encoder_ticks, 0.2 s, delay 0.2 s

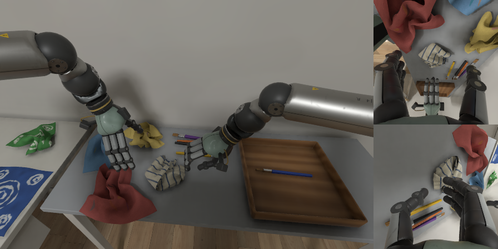R joints 96 36 -98 108 -51 15 71, 499 12 75, -4 57 -82, -9 82 57, 31, tips 0 -25 145, 23 23 147, 0 23 146, -23 23 147. L joints 129 51 -125 112 -60 31 -27, 502 208 137, 0 -33 -94, 100 0 0, 126, tips 0 76 145, 23 -75 146, 0 -74 147, -23 -74 147. Torso joints 617. Base. Camera 139 8 552, 75 7 -65, 9 -100 0
3144,2456,929,3275,1467,2221,2859,31,0,-25,145,23,23,147,0,23,146,-23,23,147,3514,2629,631,3319,1364,2396,1744,126,0,76,145,23,-75,146,0,-74,147,-23,-74,147,617,0,0,2048

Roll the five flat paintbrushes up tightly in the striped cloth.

3090,2459,927,3288,1520,2152,2904,30,0,-25,145,23,23,146,0,24,146,-23,23,146,3517,2628,631,3318,1362,2399,1744,126,0,76,145,23,-74,146,0,-73,147,-23,-74,147,615,0,0,2048
